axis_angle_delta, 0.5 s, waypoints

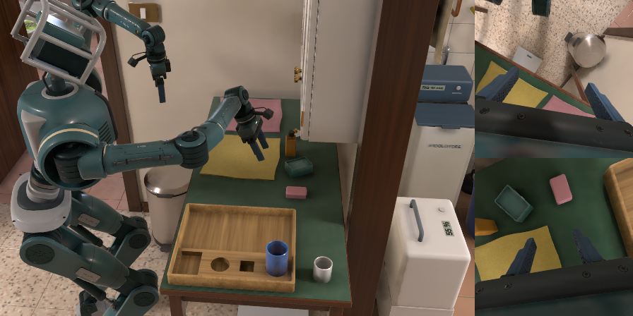R 614 -76 137, 36 -20 -91, -47 -88 2, 62. L 331 254 229, 0 0 -100, 0 100 0, 110. Base. Camera 210 -1403 1116, 19 79 -59, 97 -25 -2

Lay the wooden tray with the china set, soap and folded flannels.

right position: 0.2 1.4 0.0; rotation: -0.23 -0.86 0.45 0.5
left position: 0.0 0.0 0.0
base: -0.1 0.0 0.0
